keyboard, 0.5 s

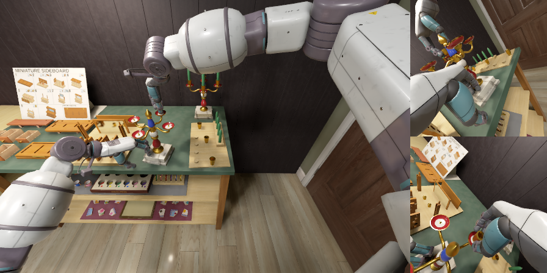R -205 330 607, 1 100 1, -41 0 91, 25, tips 21 35 153, 34 80 155, 9 81 155. L -295 517 472, 26 93 26, -69 36 -63, 61, tips 22 -17 153, 30 -99 155, 5 -99 155. Base. Head -24 40. Camera 559, 0 64 77, 100 0 0

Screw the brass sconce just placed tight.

R> r1 w1 q36 x1 L> x15
